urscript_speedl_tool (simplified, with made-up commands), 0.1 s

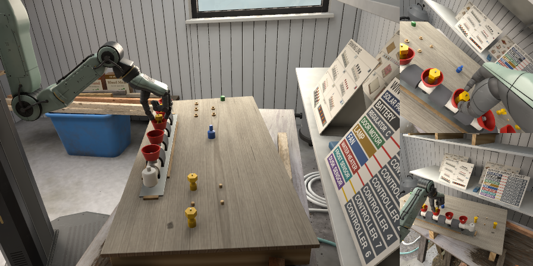R -173 415 1006, 0 100 0, 100 0 6, 18, tips 20 30 148, 20 82 150, 8 53 89, -14 49 80. Base. Camera 1264, -3 44 90, 100 7 0

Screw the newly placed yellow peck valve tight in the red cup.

speedl(in_tool([0.000, 0.000, 0.000, 0.00, 0.00, -0.09]), a=5)
rq_move(214)
set_thumb([0.000, 0.000, 0.000])
set_index([0.000, 0.000, 0.000])
set_middle([0.000, 0.000, 0.000])
set_ring([0.000, 0.000, 0.000])
set_base([0.000, 0.000, 0.00])
